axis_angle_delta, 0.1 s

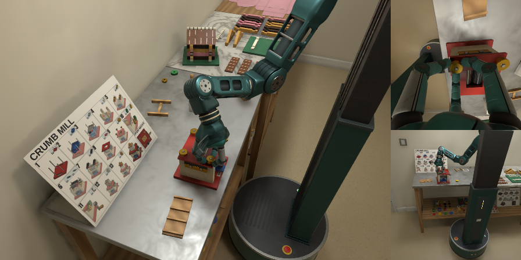R 281 385 993, 0 0 -100, 86 -52 0, 25, tips 0 -20 153, 18 11 153, -18 10 153. Base. Camera 89 965 1700, 28 -67 -69, -92 -39 0

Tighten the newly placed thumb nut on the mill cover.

position: 0.0 0.0 0.0; rotation: 0.00 0.00 -1.00 11.5; gripper: 0.9; thumb: 0.0 0.0 -0.1; index: 0.0 0.0 -0.1; middle: 0.5 -0.3 0.0
base: 0.0 0.0 0.0
